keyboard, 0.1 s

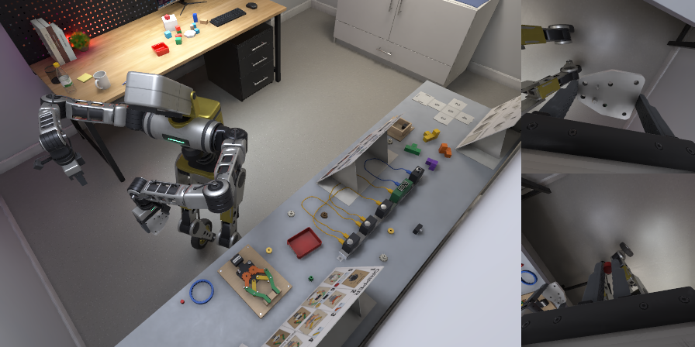R -702 956 760, 0 100 0, -61 0 79, 12. L -447 1100 667, 0 100 0, -62 0 -79, 87. Base. Camera 1303, -4 78 63, 100 5 0

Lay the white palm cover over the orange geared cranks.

R> x12 L> x10 B 8 0 3.7
